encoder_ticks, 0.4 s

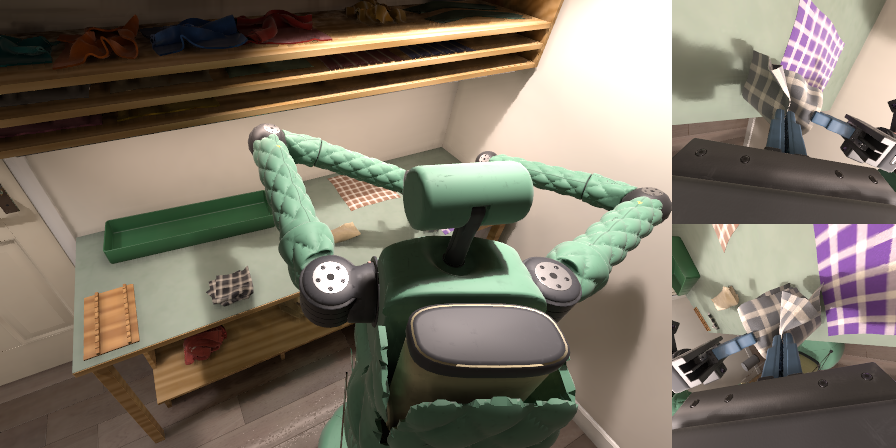R joints 95 60 -105 105 130 -64 -167, 716 -247 138, -20 64 -75, 22 -71 -67, 2. L joints 101 24 -111 117 58 -39 -38, 682 -164 138, 34 -56 -75, 39 -65 66, 2. Torso joints 592. Base. Camera -418 267 1045, 73 -5 -68, -3 -100 4
3124,2731,858,3239,3531,1323,151,2,3193,2319,788,3378,2704,1600,1618,2,592,0,0,2048

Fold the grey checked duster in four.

3090,2710,904,3229,3530,1268,113,4,3223,2300,756,3346,2779,1681,1512,5,588,0,0,2048
